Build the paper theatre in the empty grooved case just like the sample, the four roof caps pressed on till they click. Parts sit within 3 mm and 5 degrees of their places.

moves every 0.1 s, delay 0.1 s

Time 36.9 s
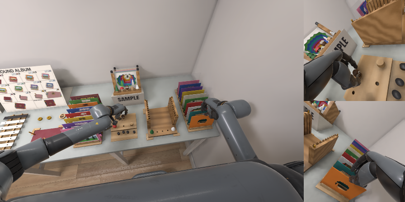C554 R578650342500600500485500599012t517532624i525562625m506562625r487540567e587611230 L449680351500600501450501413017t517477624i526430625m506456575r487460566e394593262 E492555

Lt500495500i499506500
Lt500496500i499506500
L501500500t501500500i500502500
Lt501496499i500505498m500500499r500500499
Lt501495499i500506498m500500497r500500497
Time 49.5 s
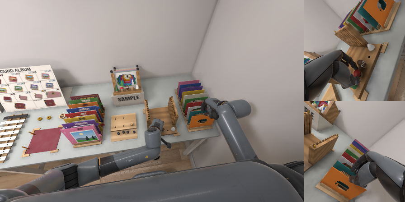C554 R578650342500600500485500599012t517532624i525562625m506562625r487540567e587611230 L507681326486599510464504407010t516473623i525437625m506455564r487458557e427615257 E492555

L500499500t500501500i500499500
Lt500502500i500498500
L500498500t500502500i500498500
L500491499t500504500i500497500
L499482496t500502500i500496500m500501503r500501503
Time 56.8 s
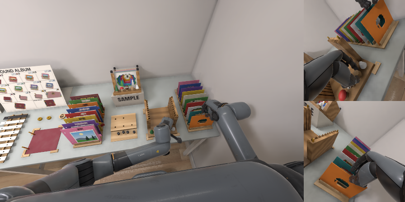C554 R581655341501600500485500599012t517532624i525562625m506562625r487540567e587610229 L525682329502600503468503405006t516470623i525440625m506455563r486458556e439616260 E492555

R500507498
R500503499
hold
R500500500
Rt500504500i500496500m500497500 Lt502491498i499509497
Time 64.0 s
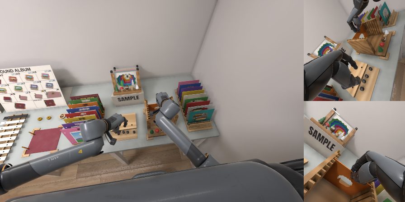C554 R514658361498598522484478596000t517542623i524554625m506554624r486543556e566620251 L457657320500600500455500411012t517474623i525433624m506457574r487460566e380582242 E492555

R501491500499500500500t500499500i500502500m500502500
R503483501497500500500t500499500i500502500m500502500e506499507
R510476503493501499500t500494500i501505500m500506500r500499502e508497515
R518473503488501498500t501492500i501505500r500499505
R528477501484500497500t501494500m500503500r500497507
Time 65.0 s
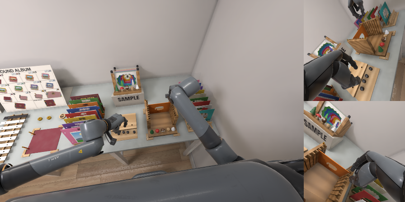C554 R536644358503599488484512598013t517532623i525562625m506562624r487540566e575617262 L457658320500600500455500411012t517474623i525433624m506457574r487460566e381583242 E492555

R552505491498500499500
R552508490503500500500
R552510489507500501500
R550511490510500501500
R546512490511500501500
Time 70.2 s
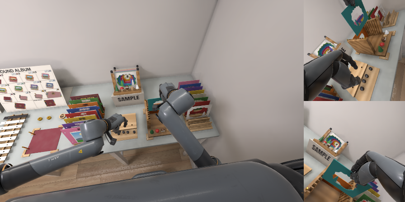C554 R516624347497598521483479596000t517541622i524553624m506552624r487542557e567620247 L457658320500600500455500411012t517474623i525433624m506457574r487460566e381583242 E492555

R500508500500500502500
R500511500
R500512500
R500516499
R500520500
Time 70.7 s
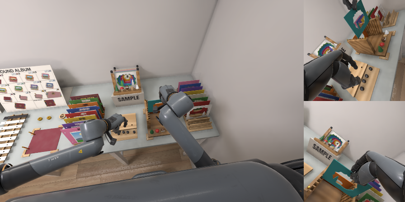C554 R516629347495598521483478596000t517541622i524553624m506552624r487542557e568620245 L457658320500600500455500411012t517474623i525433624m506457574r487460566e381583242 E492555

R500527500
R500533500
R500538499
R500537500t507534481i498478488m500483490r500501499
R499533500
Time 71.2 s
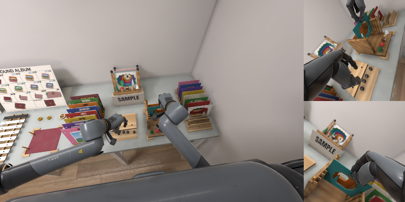C554 R516646347495598521483479596000t517541622i524553624m506552624r487542557e569619240 L457658320500600500455500411012t517474623i525433624m506457574r487460566e381583242 E492555

R499527500
R499520500
R499515499
R499509499
hold
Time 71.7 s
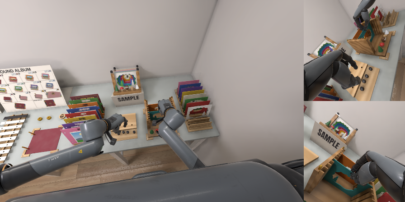C554 R516658347495598521484478596000t517540622i524552624m506552624r486543556e568619237 L457658320500600500455500411012t517474623i525433624m506457574r487460566e380583242 E492555

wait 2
Rt503518492i499489495m500491495
R500499500t500501500i500499500m500499500
Rt500499500i500501500m500501500
R500498500t500499500i500502500m500502500
R501490500499499500500t500499499i500502499m500502499
R504482501497500499500t500498500i500502500m500502500
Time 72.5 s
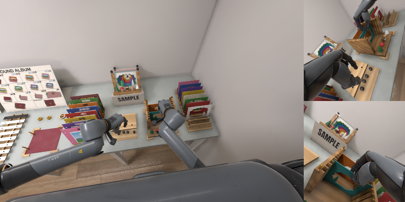C554 R516658347495598521483479596000t516538623i524555625m506555624r486543556e568619237 L457658320500600500455500411012t517474623i525433624m506457574r487460566e381583242 E492555

R513474504491501498500t500494500i501507500m500506500r500499504
R522471506487500498500r500499505
R535476508487500497500t500496501m500505500r500499505
R547485510489501497500r500499505
R554493511491501497500r500499505
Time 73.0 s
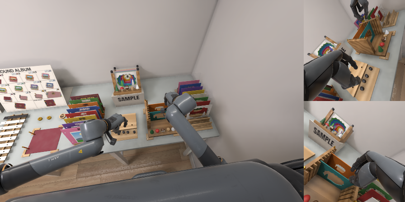C554 R528645349499600504483496599013t516532623i525562624m506561624r487542561e572619246 L457658320500600500455500411012t517474623i525433624m506457574r487460566e381583242 E492555

R555498511494501497500r500499504
R555502510497501498500r500499503
R555506509
R555510509
R553512509502500500500
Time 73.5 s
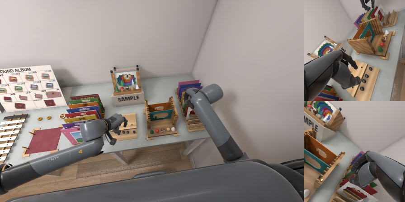C554 R557645355501600496485504599013t516532624i525562625m506562624r487540567e584615249 L457658320500600500455500411012t517474623i525433624m506457574r487460566e381583242 E492555

R549513508503500500500
R543514506503501500500
R528517501
R514520497
R504518496
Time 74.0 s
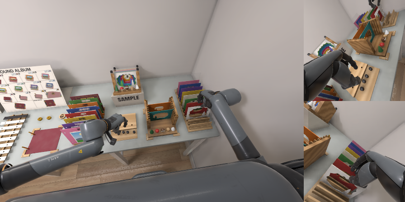C554 R578653357501600500485500599013t516532624i525562625m506562624r487540567e591611246 L457658320500600500455500411012t517474623i525433624m506457574r487460566e380583242 E492555

R500515496
R500509497501500500500
R500504499
hold
hold
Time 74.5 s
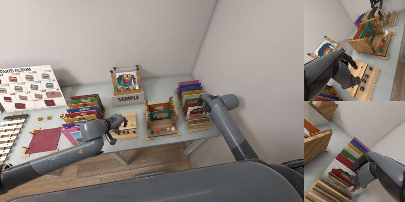C554 R579659356501600501485499599013t516532624i525562625m506562624r487540567e590612243 L457658320500600500455500411012t517474623i525433624m506457574r487460566e381583242 E492555

hold
R500500499t501506500i500495500m500496500
R500501499
Ri500495500m500496500
Rt500505500i500495500m500496500
Rt500505500i500495500m500496500
Rt500505500i500495500m500496500
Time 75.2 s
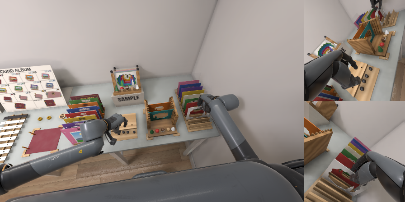C554 R579659356501600501485499599002t517538624i524557625m506557624r487540567e590612243 L457658320500600500455500411012t517474623i525433624m506457574r487460566e381583242 E492555

Rt500501499i500499499m500500501
R501499500t502516494i499492497m500494497r500500499
R500492502t504530485i499485493m500487492r500500497
R500483504t506539478i498479490m500482489
R499474506t506537478r500500497
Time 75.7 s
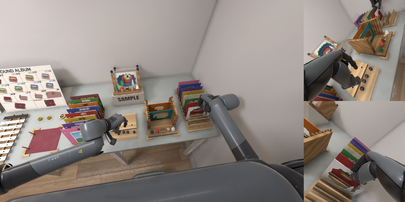C554 R579658356501600501485500599000t517541623i524554625m506555624r487540566e590612244 L457658320500600500455500411012t517474623i525433624m506457574r487460566e381583242 E492555

R499469505501499500500m500482489r500500497
R496461500504499501500t507536479i498479489r500500497
R493455493507499501500r500500497
R489454488509499502500
R483454486510499503500r500500497
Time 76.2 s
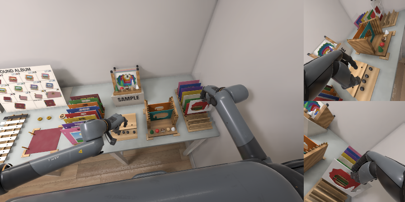C554 R577639357500600507484494598000t516542623i524554625m506554624r487540561e593610243 L457658320500600500455500411012t517474623i525433624m506457574r487460566e381583242 E492555

R474460484509499502500
R465469484507499502500
R456481485r500501499
R452491485501500501500
R450495485501500500500
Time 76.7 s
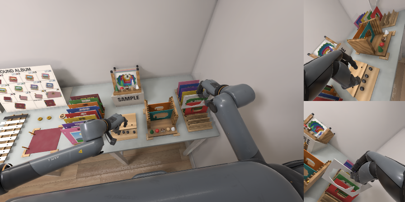C554 R561621349496598520483479596000t516542623i524554625m506554624r487540558e589611236 L457658320500600500455500411012t517474623i525433624m506457574r487460566e380583242 E492555

R450498486r500501499
R450499486
R450500486
R451500486
R455501487
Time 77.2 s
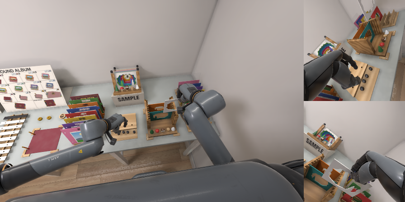C554 R534620342497598521483479596000t516542623i524554625m506554624r487542557e578616237 L457658320500600500455500411012t517474623i525433624m506457574r487460566e381583242 E492555

R464503490
R474506493
R487508496
R497509499500500501500
R500506500
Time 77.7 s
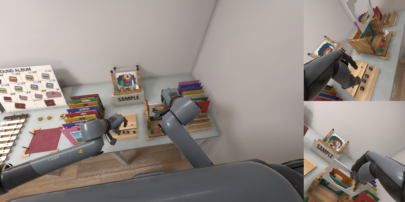C554 R517622337497598521483479596000t516542623i524554625m506554624r487542557e571619238 L457658320500600500455500411012t517474623i525433624m506457574r487460566e381583242 E492555

hold
R500501500
hold
hold
Rt508535480r500501500
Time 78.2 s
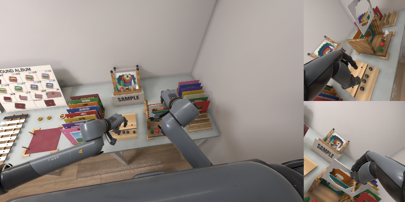C554 R517624337496598521483479596000t516542623i524554625m506554624r487542557e571618237 L457658320500600500455500411012t517474623i525433624m506457574r487460566e381583242 E492555

hold
hold
R500504499500501500500
R500508499
R500510499
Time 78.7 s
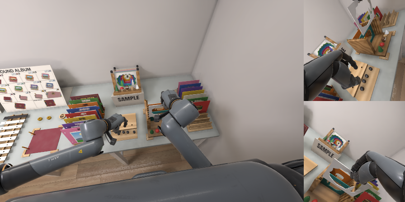C554 R517625337496598521484479596000t517542623i524554625m506554624r486543557e571618237 L457658320500600500455500411012t517474623i525433624m506457574r487460566e381583242 E492555

R500511500
R500515500
R500520500
R500527500
R500533500e505497491
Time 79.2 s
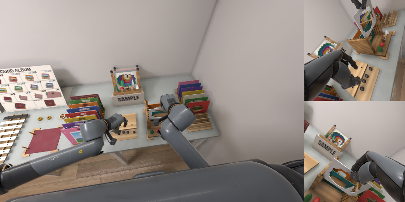C554 R517634337496598521484479596000t517542623i524554625m506554624r486543557e572617234 L457658320500600500455500411012t517474623i525433624m506457574r487460566e381583242 E492555

R500537500e504497491
R500539500e501498492
R500534500e500499493
R499528499e499500495
R499521500501500500500e498500497
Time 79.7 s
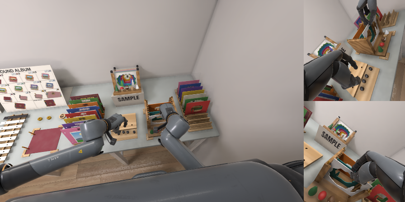C554 R517653336496598521484479596000t517542623i524554625m506554624r486543557e573616230 L457658320500600500455500411012t517474623i525433624m506457574r487460566e381583242 E492555

R499516500e498500498
R500509500
hold
hold
hold
R500499500t504519492i499489495m500490495
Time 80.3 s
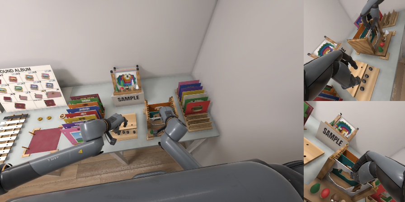C554 R517659336496598521484478596000t517542623i524554625m506554624r486543557e572616229 L457657320500600500455500411012t517474623i525433624m506457574r487460566e381582242 E492555

Rt501500500i500499500m500499500
R500499500t500499500i500501500m500501500
R500498500t500499500i500502500m500502500
R501491500499500500500t500499499m500502499
R503483501497501500500t500498500i500502500m500502500
R510476503493501499500t500493500i501506500m500506500r500499504
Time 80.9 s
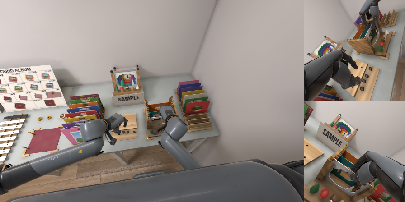C554 R517656336496598520484479597001t517539623i524557625m506557624r486543557e573616229 L457657320500600500455500411012t517474623i525433624m506457574r487460566e381582242 E492555

R517473506488500498500t500493500i500505500r500498506
R526477513484500497500t500495500m500503500r500498507
R534483519482500496500r500499505
R540490524483500496500r500500504e511499544
R544495527484500496500
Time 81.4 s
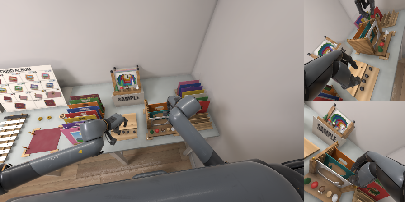C554 R530644342501600496484504599013t517532623i525562625m506562624r487540564e576618243 L457657320500600500455500411012t517474623i525433624m506457574r487460566e381582242 E492555

R546499527488500497500r500500502
R546501526493500498500
R546504524499500499500
R546507523504501500500
R547510521508501501500
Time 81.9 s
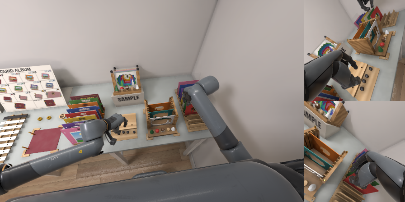C554 R555645356504598482485518597013t517532623i525562625m506561624r487540567e583614258 L457658320500600500455500411012t517474623i525433624m506457574r487460566e381582242 E492555

R546512520511500502500
R542513518512500502500
R535514514510500501500
R521516506506500500500
R509518499503500500500
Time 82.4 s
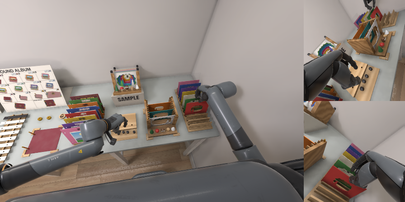C554 R576651366501600499485501599013t517532623i525562625m506561624r487540567e589612255 L457657320500600500455500411012t517474623i525433624m506457574r487460566e380583242 E492555

R502518496
R500515496501500500500
R500509497
hold
R500501500
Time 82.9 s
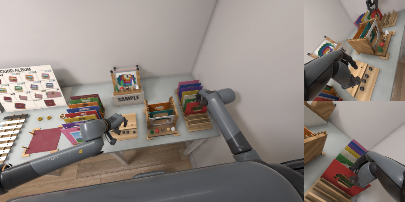C554 R578658364501600501485499599013t517532623i525562625m506561624r487540567e588613251 L457657320500600500455500411012t517474623i525433624m506457574r487460566e381583242 E492555

hold
hold
hold
Rt500504500i499494500m500496500
R501501500
Rt500504500i499494499m500496500
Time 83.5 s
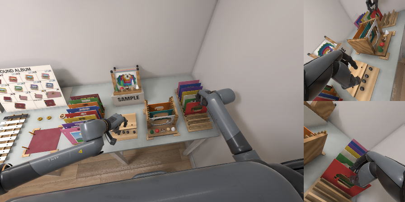C554 R578659364501600501485499599009t517534623i525559625m506560624r487540567e588613251 L457657320500600500455500411012t517474623i525433624m506457574r487460566e381583242 E492555

R500500500t500504500i499494499m500495500
Ri500495500
Rt500504500m500495500
Rt501506498i500497499m500498499
R500499500t503521491i499490495m500492495r500500497
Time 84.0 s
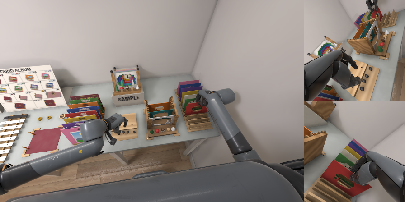C554 R578659364501600501485499599000t517537624i524553625m506554625r487540567e588613251 L457658320500600500455500411012t517474623i525433624m506457574r487460566e381583242 E492555

R500492501t505533482i499483491m500486490
R500483503t506535480i498481490m500483490r500500497
R499475505t506534481i498480490m500483490r500500497
R498469506r500500497
R496461502503500501500r500500497
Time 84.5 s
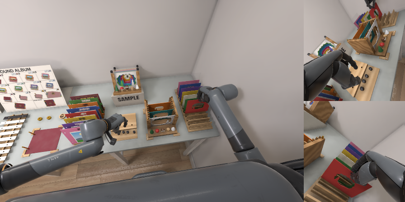C554 R578651366501600501485499599000t517541622i524553624m506553623r487541563e589612253 L457657320500600500455500411012t517474623i525433624m506457574r487460566e380583242 E492555

R493457496507500502500r500500497
R488454490510499502500
R483453488510499502500i498479489r500501497
R474461488508499502500
R463469489507499502500
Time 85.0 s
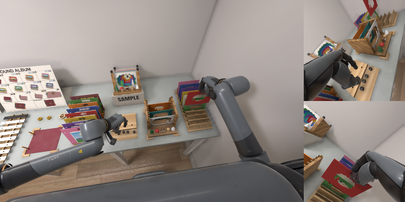C554 R571627363498599515484484597000t517541622i524553624m506553623r487541558e591611249 L457657320500600500455500411012t517474623i525433624m506457574r487460566e380583243 E492555

R455481491505499501500r500501499
R451490492
R449495493501500501500
R449498493
R448499493
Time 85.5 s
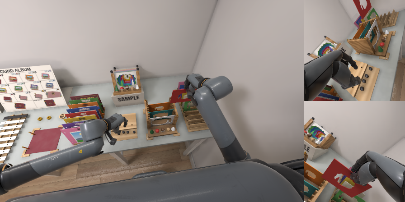C554 R546620358496598522483478596000t517541622i524553624m506553623r487542557e583615249 L457658320500600500455500411012t517474623i525433624m506457574r487460566e381582242 E492555

R449500493
R451500493
R454501493
R463503495
R474506496
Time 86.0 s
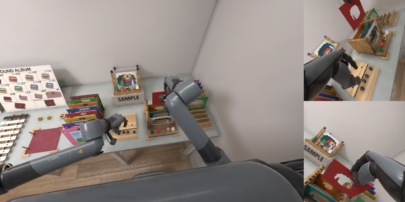C554 R520620355496598521484478596000t517541622i524553624m506553623r487542557e571619254 L457658320500600500455500411012t517474623i525433624m506457574r487460566e381582242 E492555

R487508498
R497509499
R500506499
R501503500
hold
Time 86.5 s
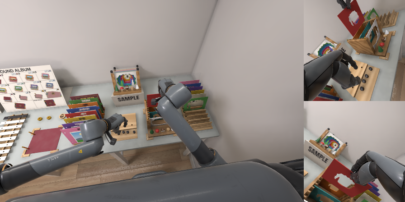C554 R514624354496598521483478596000t517541622i524553624m506553623r487542557e567620254 L457657320500600500455500411012t517474623i525433624m506457574r487460566e380583242 E492555

hold
hold
R500504500
R500509501500499499500
R500513501
R500515500
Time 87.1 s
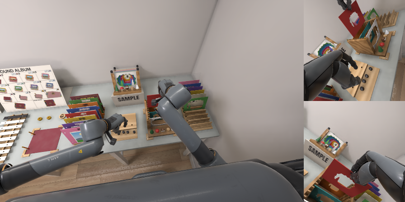C554 R515626354497598521483479596000t517541622i524553624m506553623r487542557e568620254 L457657320500600500455500411012t517474623i525433624m506457574r487460566e381583242 E492555

R500520500
R500526500
R500534500
R499540500
R499539499
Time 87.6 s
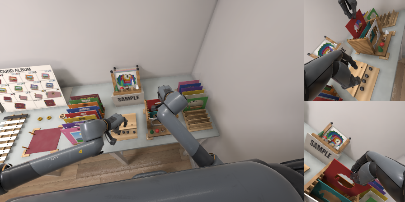C554 R515639355497598521482479596000t517541622i524553624m506553623r487542557e569620249 L457657320500600500455500411012t517474623i525433624m506457574r487460566e381582242 E492555

R499533499
R500526499
R500518500
R500509500i498478488m500484491r500501499
R500503500
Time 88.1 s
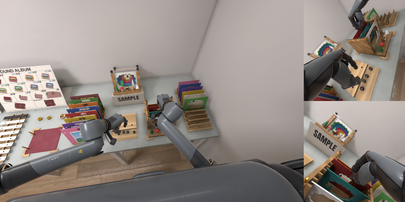C554 R515655354497598521483479596000t517541622i524553624m506553623r487542557e568620246 L457657320500600500455500411012t517474623i525433624m506457574r487460566e381582242 E492555

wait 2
R500499500t504526488i499483492m500488494
Rt501509497i500494498m500496498
R500499500t500499500i500501500m500501500
R500498500t500499500i500501500m500501500
R501491500t500499500i500502500m500502500
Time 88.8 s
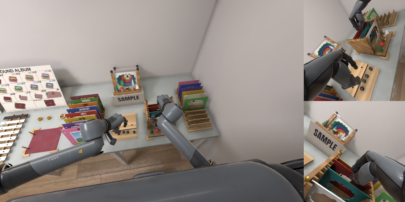C554 R515656354497598521483479596000t517539623i524554625m506554624r486543556e568620245 L457657320500600500455500411012t517474623i525433624m506457574r487460566e381583242 E492555

R504484501498500500500t500499500i500502500m500502500
R510481503492500499500t500495500i501506500m500506500r500499502
R516480506488500498500t500493500i501506500r500498506
R525483510485501497500t500495500r500497506
R534487513483501496500r500498507
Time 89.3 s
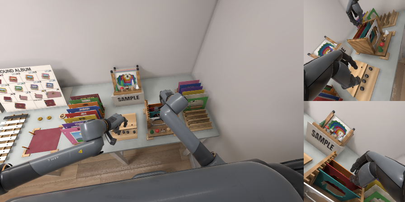C554 R520647356498600509483491598010t516533623i525561625m506560624r487542560e570619251 L457657320500600500455500411012t517474623i525433624m506457574r487460566e381583242 E492555

R541491516483501496500t500500501r500499505e513492535
R545495518484501497500r500500504
R548498519488501498500
R549501518492501498500m500501500
R548505517498501499500
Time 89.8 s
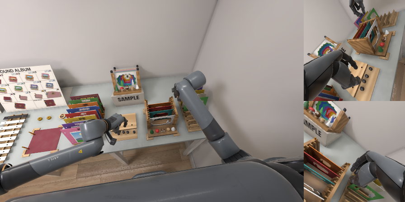C554 R543644364503598482485518597012t516532624i525562625m506561624r487540566e576615267 L457658320500600500455500411012t517474623i525433624m506457574r487460566e381582242 E492555

R547508515504501500500
R549510514509500501500
R548511513511500501500
R543513511511500501500
R534514508510500501500
